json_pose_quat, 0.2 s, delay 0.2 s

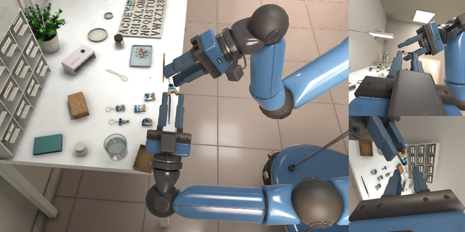R 670 -131 297, 85 2 -53, 53 3 85, 30. L 678 -82 275, -20 -81 55, -98 21 -4, 24. Camera 730 325 798, -8 -57 -82, -99 13 1
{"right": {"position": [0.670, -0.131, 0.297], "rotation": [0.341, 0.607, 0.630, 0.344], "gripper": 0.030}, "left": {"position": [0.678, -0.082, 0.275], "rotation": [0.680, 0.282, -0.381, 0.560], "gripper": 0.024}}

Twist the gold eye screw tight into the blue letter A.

{"right": {"position": [0.672, -0.132, 0.294], "rotation": [0.172, 0.467, 0.694, 0.520]}, "left": {"position": [0.678, -0.083, 0.275], "gripper": 0.000}}
